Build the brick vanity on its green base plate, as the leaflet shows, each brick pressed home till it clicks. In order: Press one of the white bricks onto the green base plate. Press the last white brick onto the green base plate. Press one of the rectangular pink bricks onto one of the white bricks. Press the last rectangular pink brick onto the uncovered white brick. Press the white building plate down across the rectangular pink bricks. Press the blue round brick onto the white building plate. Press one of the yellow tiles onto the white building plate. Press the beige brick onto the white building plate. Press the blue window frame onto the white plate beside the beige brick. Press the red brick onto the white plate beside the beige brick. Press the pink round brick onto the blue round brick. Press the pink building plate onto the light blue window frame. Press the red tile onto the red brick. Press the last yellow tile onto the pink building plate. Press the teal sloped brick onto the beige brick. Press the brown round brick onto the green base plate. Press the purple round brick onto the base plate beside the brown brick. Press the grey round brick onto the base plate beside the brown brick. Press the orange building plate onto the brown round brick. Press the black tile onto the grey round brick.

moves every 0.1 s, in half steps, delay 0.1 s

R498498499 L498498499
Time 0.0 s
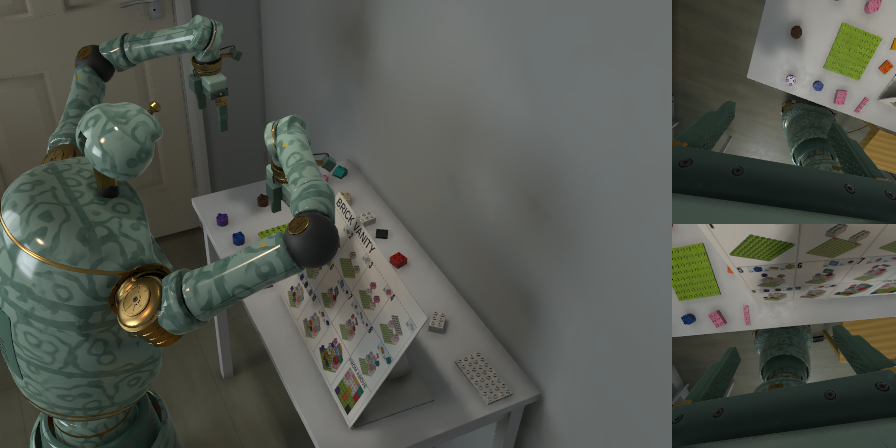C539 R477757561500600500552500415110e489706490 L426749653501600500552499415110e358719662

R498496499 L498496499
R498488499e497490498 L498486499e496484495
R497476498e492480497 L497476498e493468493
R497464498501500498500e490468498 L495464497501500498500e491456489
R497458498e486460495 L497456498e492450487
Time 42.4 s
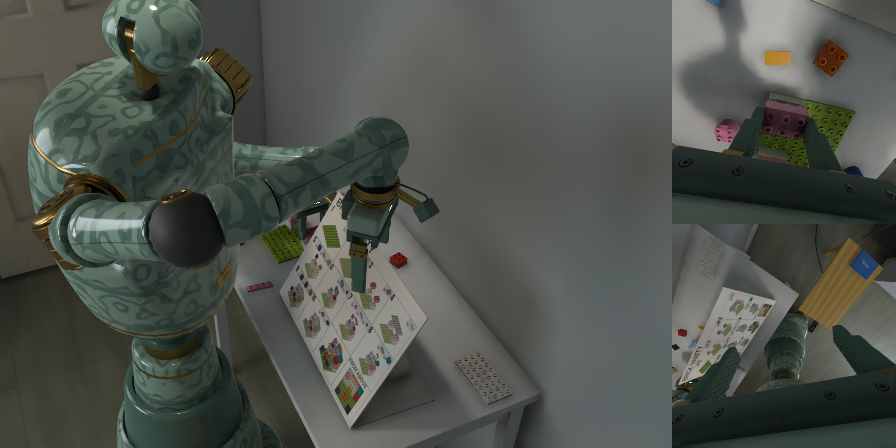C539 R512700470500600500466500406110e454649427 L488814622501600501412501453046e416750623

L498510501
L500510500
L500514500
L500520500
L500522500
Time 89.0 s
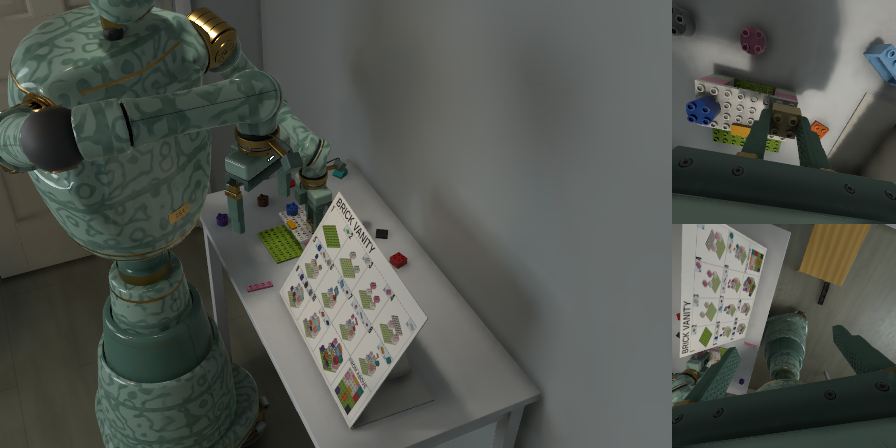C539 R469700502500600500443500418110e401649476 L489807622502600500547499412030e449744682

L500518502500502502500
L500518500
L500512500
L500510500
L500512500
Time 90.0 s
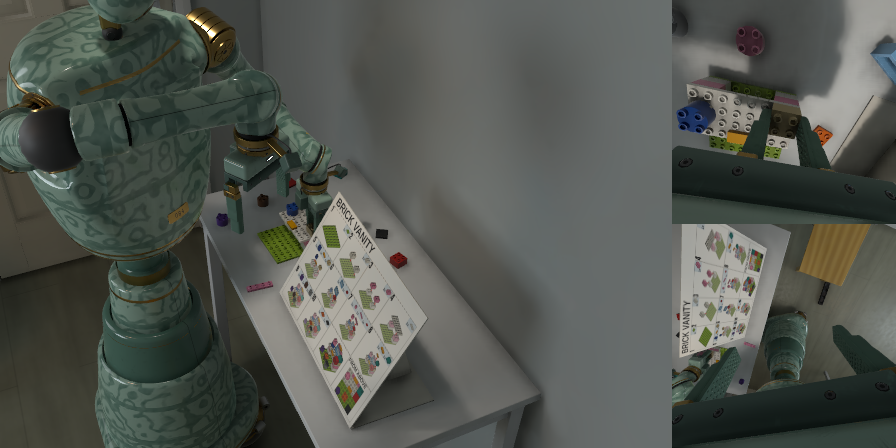C539 R468700502500600500443500418110e401649476 L489811622501600500546500411030e448745681

L498502500
hold
L498500500
hold
hold
L500500500500500500510
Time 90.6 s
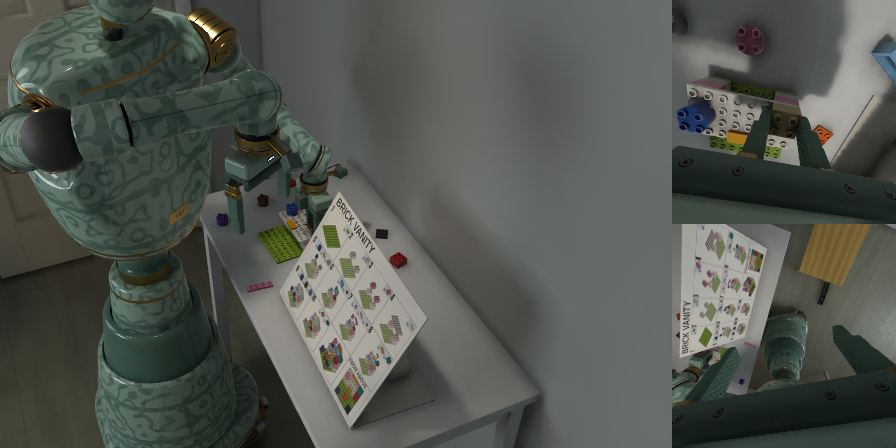C539 R468700502500600500443500418110e401649476 L489811622501600500546499411030e448745681

hold
hold
hold
L500498502
L500484502
L494470497500502500500
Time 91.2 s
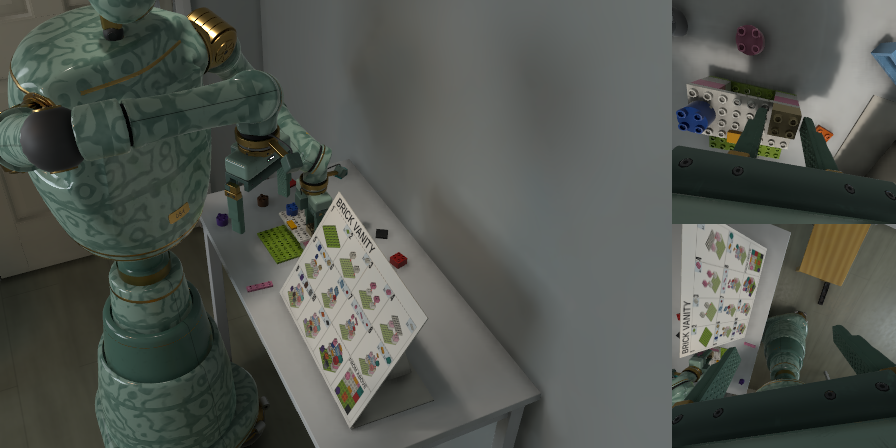C539 R469700502500600500443500418110e401649476 L489811622501600500546500411040e448745681

L472460479500512500500
L446458459500526500493
L423472441500540500500e494520479
L404488429500552500500e485534465
L398498424500560500500e482540454
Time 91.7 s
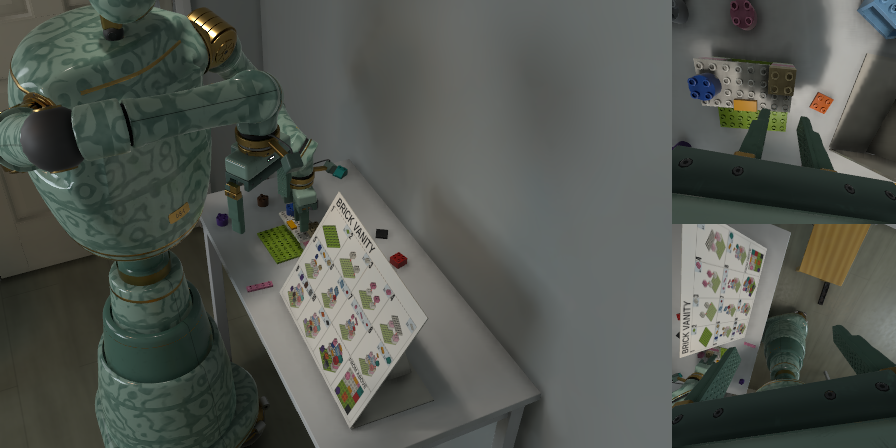C539 R469700502500600500443500418110e401649476 L478802614501600500529499404033e449745680

L412500430500564502500
L475502466500568502500
L545502508500572502500
L591502542500574502500
L607502558500574502500
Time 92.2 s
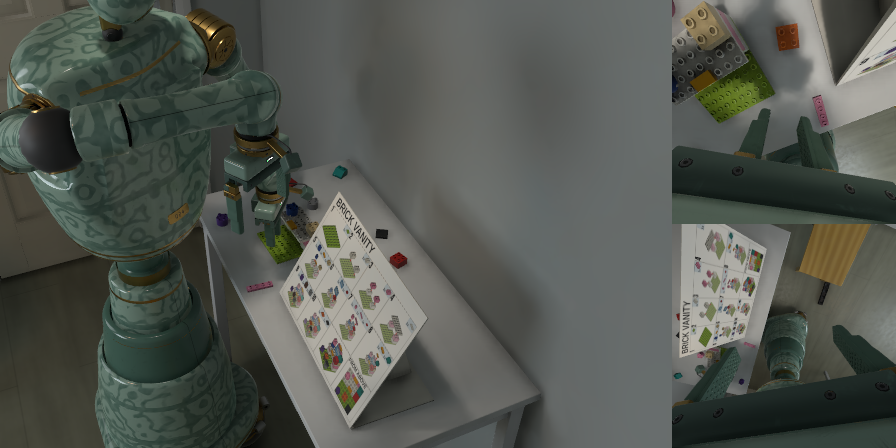C539 R468700502500600500443500418110e401649476 L467802603501600500469500405033e453749674

L613500562500574502500e560434542
L613498559500574502500e547442530
L618500551500572500500e543456512
L619504535500570500500e539476491
L613510496500566500500e540510457
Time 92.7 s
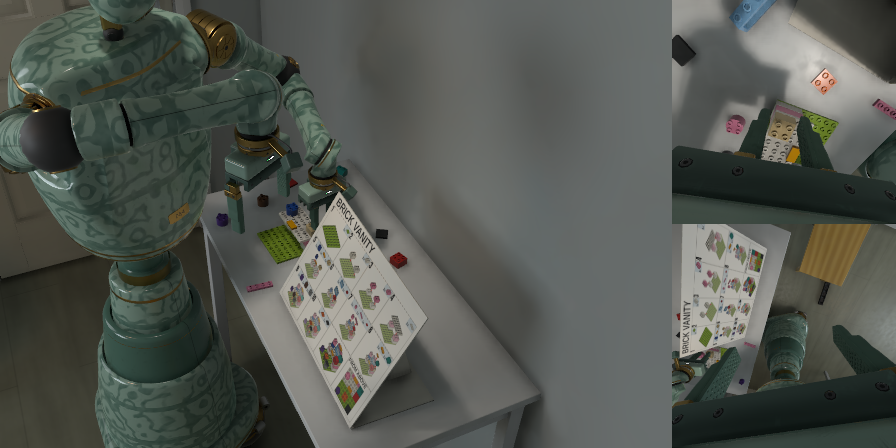C539 R468700502500600500443500418110e401649476 L494802616500600500419500441033e468734682

L602514455500560500500e541536423
L579524429500552500500
L555532423500542498500
L529534446500528496500
L510530475500514496500
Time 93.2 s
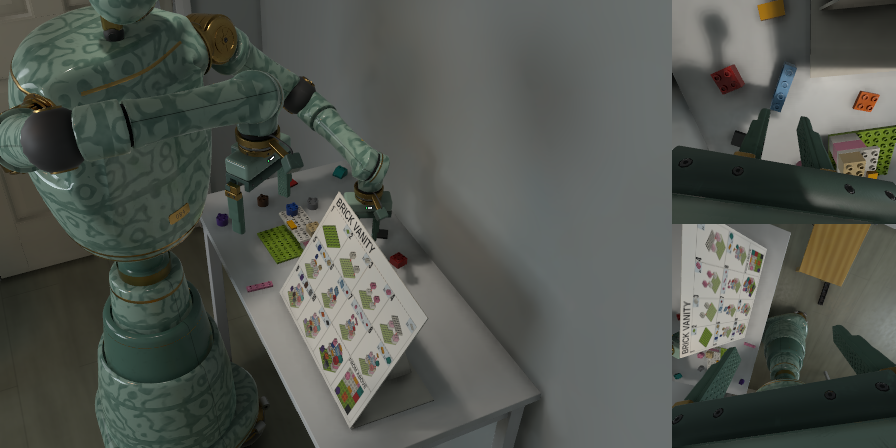C539 R469701502500600500443500418110e401649476 L521808607499600500400499494033e478741663

L499518492
hold
L498500498500500500500
hold
hold
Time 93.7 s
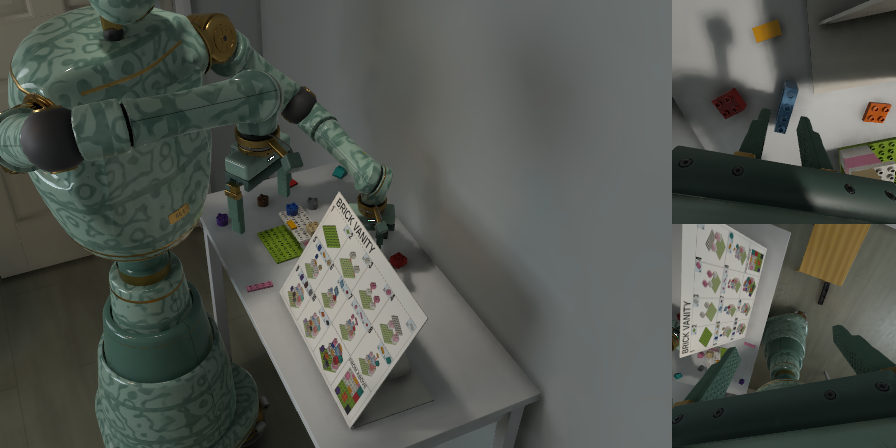C539 R469700502500600500443500418110e401649476 L523812604500600500400500501033e478743659

L498506500
L498512498500502500500
L498520498
L498526498
L498522500
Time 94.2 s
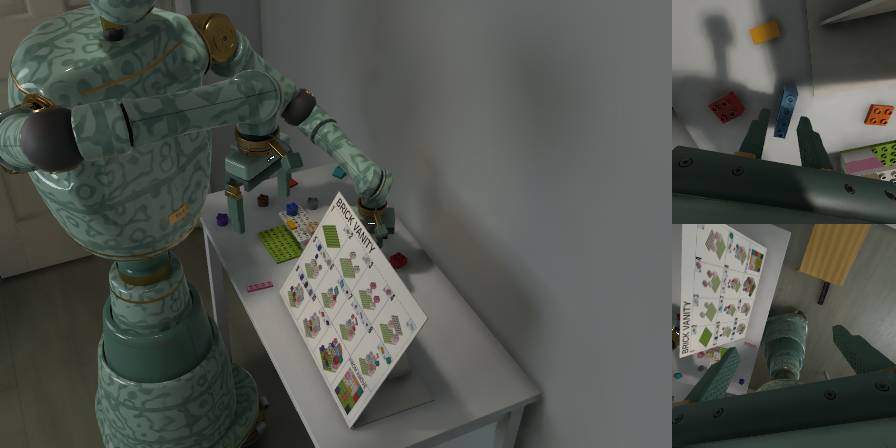C539 R469700502500600500443500418110e401649476 L523814603500600500400500501033e478744658

L498514500
L498506500
hold
L500500500
hold
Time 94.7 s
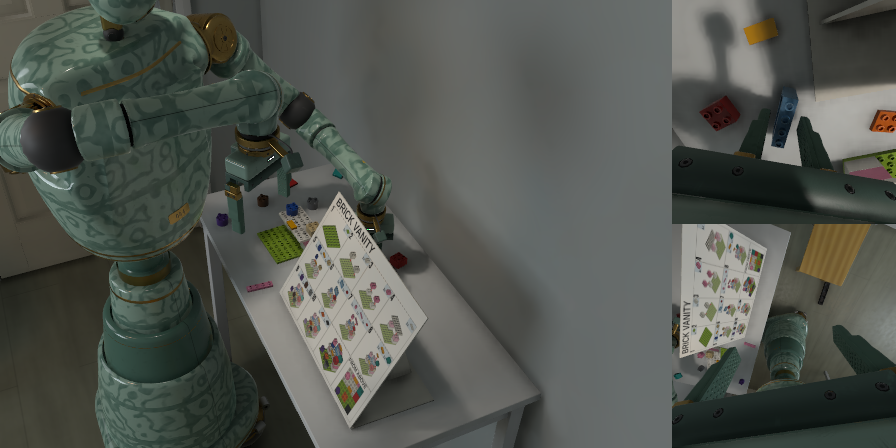C539 R469700502500600500443500418110e401649476 L522819603500600500400500501033e477745656

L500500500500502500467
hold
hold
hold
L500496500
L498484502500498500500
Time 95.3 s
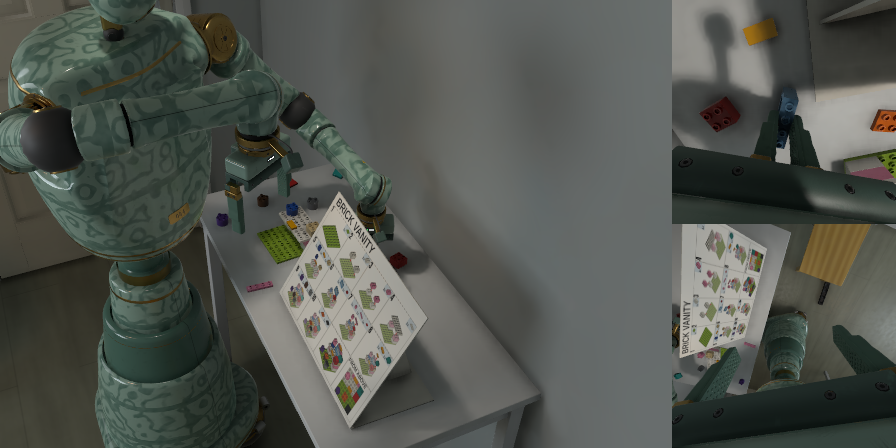C539 R469700502500600500443500418110e401649476 L522819603500600500400500502014e477745656

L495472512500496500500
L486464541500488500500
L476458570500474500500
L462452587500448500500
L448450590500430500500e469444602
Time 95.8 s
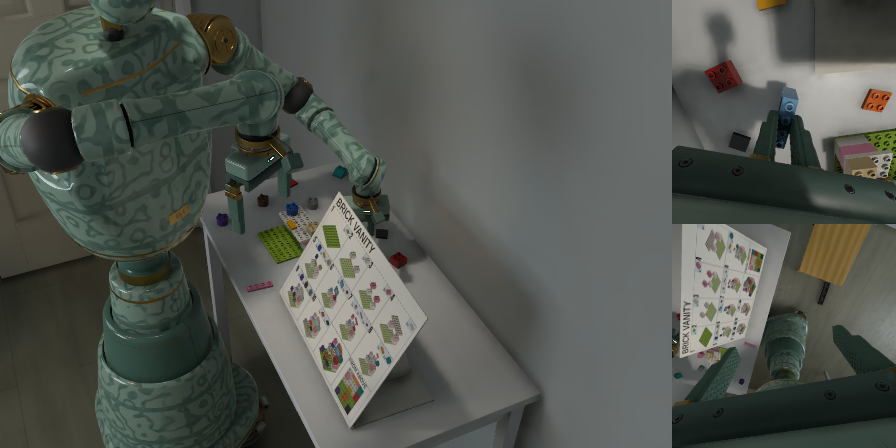C539 R469701502500600500443500418110e401649476 L519810613501600500401501487015e476740667

L435472576500444502500e464448585
L424494563500468502500e463452571
L413488554500484500500
L407466546
L409448528
